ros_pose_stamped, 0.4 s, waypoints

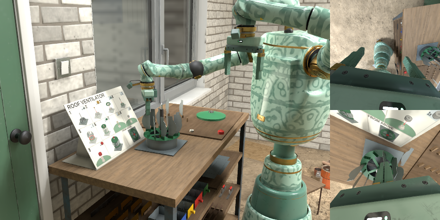R 606 -270 165, -1 -1 -100, -15 -99 1, 1. L 422 260 433, 0 0 -100, 43 -90 0, 110. Base. Camera 1010 1202 621, -30 -91 -28, -95 32 0
right_pose: {position: {x: 0.6062, y: -0.2701, z: 0.1646}, orientation: {x: 0.997, y: -0.075, z: -0.003, w: 0.006}}
right_gripper: {position: 0.0007}
left_pose: {position: {x: 0.4220, y: 0.2602, z: 0.4332}, orientation: {x: -0.976, y: -0.218, z: 0.000, w: 0.000}}
left_gripper: {position: 0.1100}
base: {forward: 0.0000, left: 0.0000, turn_left: 0.000}

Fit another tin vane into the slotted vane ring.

right_pose: {position: {x: 0.6019, y: -0.2746, z: 0.1643}, orientation: {x: 0.993, y: -0.117, z: -0.001, w: 0.007}}
right_gripper: {position: 0.0000}
left_pose: {position: {x: 0.4218, y: 0.2601, z: 0.4333}, orientation: {x: -0.976, y: -0.218, z: 0.000, w: 0.000}}
